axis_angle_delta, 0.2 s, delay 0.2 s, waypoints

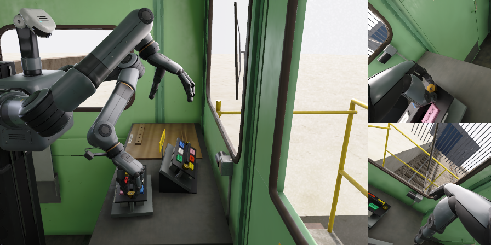R 560 -152 414, 0 0 -100, 100 0 0, 96, tips 17 -13 122, 29 106 123, 6 107 125, -18 107 121. L 430 -180 86, 1 1 -100, -97 26 -1, 10, tips 17 -27 124, 25 -63 124, 6 -45 64, -14 -43 56. Base. Camera 655 -1095 639, -5 95 -31, 100 6 1

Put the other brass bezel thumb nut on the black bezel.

right position: 0.1 0.1 0.0; rotation: -0.63 0.75 -0.19 0.1
left position: 0.0 0.1 -0.1; rotation: 0.00 0.00 -1.00 14.5; gripper: 0.0; thumb: 0.3 -1.6 -0.4; index: -0.1 1.3 -0.5; middle: 0.0 0.0 0.1; ring: 0.0 0.0 0.0
base: 0.0 0.0 0.0
